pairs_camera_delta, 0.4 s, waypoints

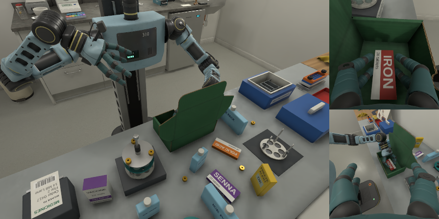R -131 -144 576, 79 34 51, 12 73 -67, 112, tips 19 -66 131, 19 66 131, -19 66 131, -19 -66 131. L 66 76 765, -61 77 19, -55 -58 60, 44, tips 19 30 131, 19 -30 131, -19 -30 131, -19 30 131. Base. Camera 1430, 3 -73 -68

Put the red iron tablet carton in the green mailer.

R: position x=+0 y=+0 z=+0 thumb thumb_x=+0 thumb_y=+0 thumb_z=+0 index index_x=+0 index_y=+0 index_z=+0 middle middle_x=+0 middle_y=+0 middle_z=+0 ring ring_x=+0 ring_y=+0 ring_z=+0 | L: position x=+0 y=+2 z=+2 rotation rx=+0.0 ry=+0.0 rz=-0.1 grip=+23 thumb thumb_x=+0 thumb_y=+11 thumb_z=+0 index index_x=+0 index_y=-12 index_z=+0 middle middle_x=+0 middle_y=+4 middle_z=-2 ring ring_x=+0 ring_y=-4 ring_z=-2
